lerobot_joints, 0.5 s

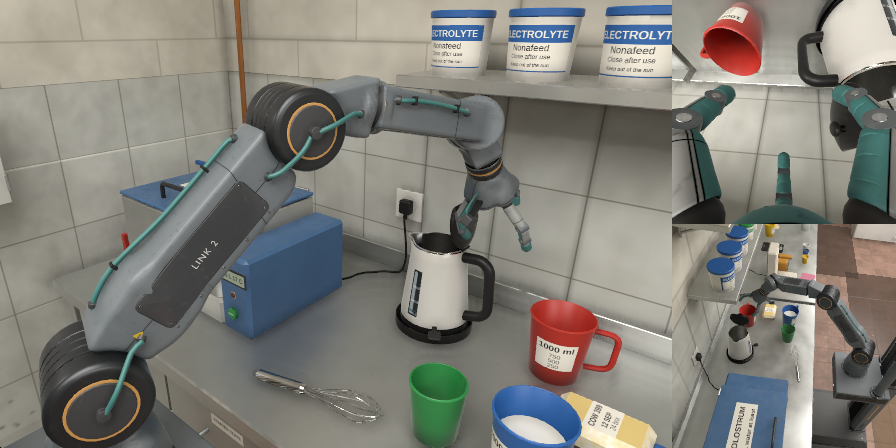R joints 19 39 63 -6 54 -97, 752 -212 307, 53 -8 -84, 44 87 20, 118, tips 0 -67 146, 58 33 147, -58 33 147. Torso joints 580. Camera -118 -526 659, 71 60 -37, 64 -77 0
{"j1.pos": 19.0, "j2.pos": 39.0, "j3.pos": 62.7, "j4.pos": -6.5, "j5.pos": 53.9, "j6.pos": -97.1, "grip.pos": 83, "thumb_x.pos": 0.0, "thumb_y.pos": -67.3, "thumb_z.pos": 146.4, "index_x.pos": 58.1, "index_y.pos": 33.3, "index_z.pos": 146.8, "middle_x.pos": -58.3, "middle_y.pos": 33.3, "middle_z.pos": 146.5, "t1.pos": 580.1}

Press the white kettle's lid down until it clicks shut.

{"j1.pos": 12.5, "j2.pos": 44.2, "j3.pos": 50.0, "j4.pos": -11.1, "j5.pos": 60.9, "j6.pos": -102.1, "grip.pos": 83, "thumb_x.pos": 0.0, "thumb_y.pos": -67.4, "thumb_z.pos": 146.4, "index_x.pos": 57.8, "index_y.pos": 33.7, "index_z.pos": 146.7, "middle_x.pos": -58.7, "middle_y.pos": 33.4, "middle_z.pos": 146.5, "t1.pos": 580.1}
